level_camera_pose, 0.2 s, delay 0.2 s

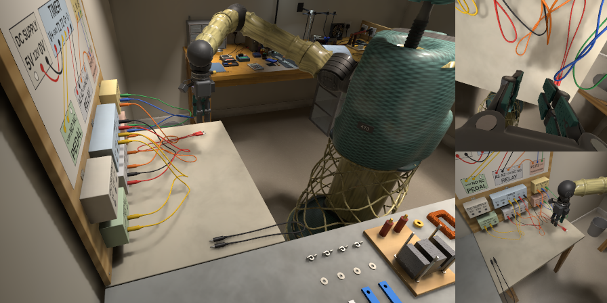R -88 510 901, -2 100 0, -34 0 94, 41. Base. Camera 676, 2 61 80, 100 -3 0
R478628475498600500466500594041 B500500500

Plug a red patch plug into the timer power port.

R487640496499600500465500594078
